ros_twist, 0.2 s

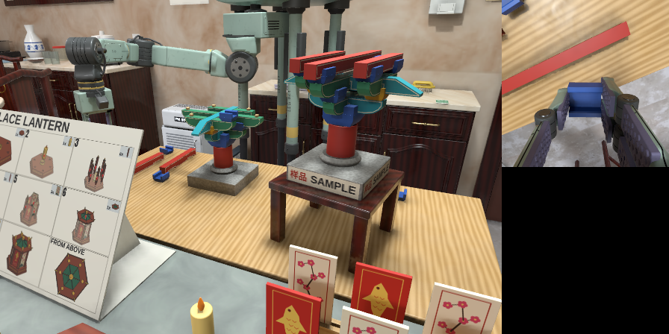R 757 -1 112, 0 -1 -100, 100 -6 0, 33. Base. Camera 1069 962 421, -62 -68 -39, -73 68 -2

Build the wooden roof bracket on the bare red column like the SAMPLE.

twist: {linear: {x: 0.000, y: 0.000, z: 0.000}, angular: {x: 0.02, y: 0.02, z: 0.02}}
gripper: {position: 0.024}
cmd_vel: {linear: {x: 0.000, y: 0.000}, angular: {z: 0.00}}
